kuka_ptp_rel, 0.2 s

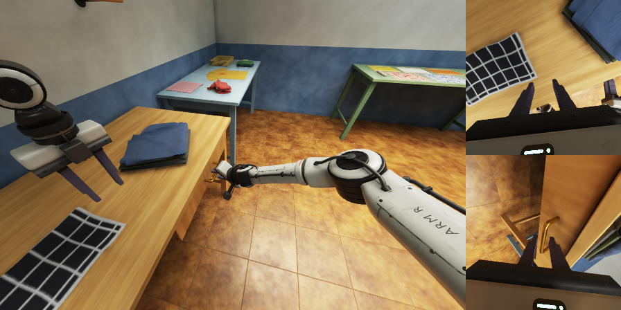R joints 77 3 -124 59 23 -15 -30, 655 77 716, 61 48 -63, 18 69 70, 31. L joints 111 69 -100 113 101 -95 -76, 400 330 948, 0 -1 -100, 87 -50 0, 49. Torso joints 309. Base. Head 0 42. Camera 154 0 1285, 74 0 -67, 0 -100 0

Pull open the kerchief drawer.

R: PTP_REL {A1 -0.64, A2 -1.57, A3 -0.81, A4 -2.93, A5 1.01, A6 1.37, A7 -0.26}
